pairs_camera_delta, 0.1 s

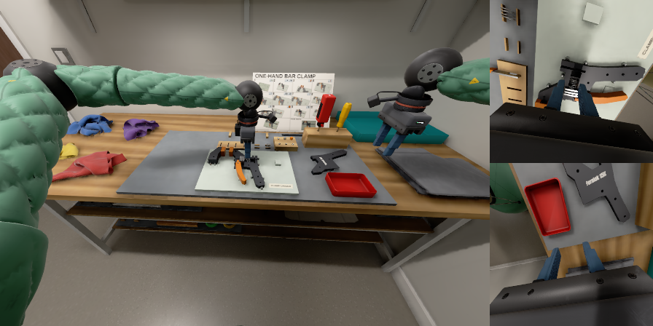R 427 -50 505, 0 78 63, 6 -63 78, 43. L 12 -41 629, 0 78 63, -5 63 -78, 27. Base. Head 3 38. Camera 435, 0 -78 -63

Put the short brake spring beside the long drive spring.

R: position x=+0 y=+0 z=+0 | L: position x=+26 y=-27 z=+20 rotation rx=+0.4 ry=+0.0 rz=+0.0 grip=+11 | base forward=+0 left=+0 turn_left=+0.0
